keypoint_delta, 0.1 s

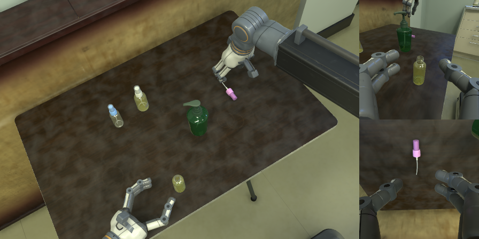R 80 841 625, -12 97 21, -86 0 -52, 49, tips 0 -34 145, 12 32 146, -12 32 146. L -132 862 260, 60 16 79, 80 0 -61, 60, tips 0 39 145, 12 -38 146, -12 -38 146. Camera 983, -8 87 48, 100 9 0

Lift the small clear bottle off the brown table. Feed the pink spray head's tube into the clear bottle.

R500526500504499502496499498t500500500i500500500m500500500 L500526500503499497496499503t500500500i500500500m500500500
